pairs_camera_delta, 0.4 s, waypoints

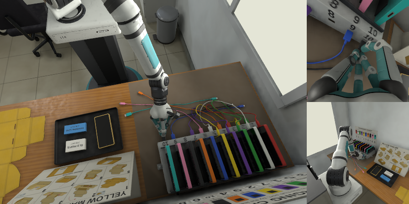R 44 144 753, 8 93 36, -96 -1 27, 0, tips 0 -7 150, 25 -8 141, 6 4 150, -3 9 151, -8 0 151. Base. Camera 1599, -2 -39 -92

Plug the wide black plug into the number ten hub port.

position x=+1 y=+2 z=-3 rotation rx=+0.0 ry=+0.3 rz=+0.0 grip=+26 thumb thumb_x=+0 thumb_y=+24 thumb_z=-14 index index_x=-2 index_y=+1 index_z=-1 middle middle_x=-20 middle_y=-22 middle_z=-18 ring ring_x=+16 ring_y=-27 ring_z=-19 little little_x=+30 little_y=+7 little_z=-19 | base forward=+0 left=+0 turn_left=+0.0
